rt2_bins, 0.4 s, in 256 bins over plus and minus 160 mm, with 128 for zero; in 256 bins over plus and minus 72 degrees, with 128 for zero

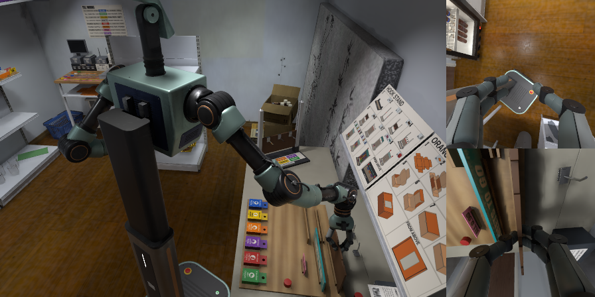R 288 -653 917, -25 -18 -95, 49 -87 4, 0, tips 0 -10 145, 12 6 146, -12 7 147. L 53 292 971, -34 14 -93, 82 52 -22, 39, tips 0 29 146, 12 -28 146, -12 -28 147. Base. Camera -555 -760 1878, 65 52 -55, 61 -79 -3

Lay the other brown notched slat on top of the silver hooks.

0 128 128 158 128 128 128 255 128 128 128 128 128 128 128 128 128 128 128 128 128 128 128 175 128 128 128 128 128 128 128 128 128 128 128 128
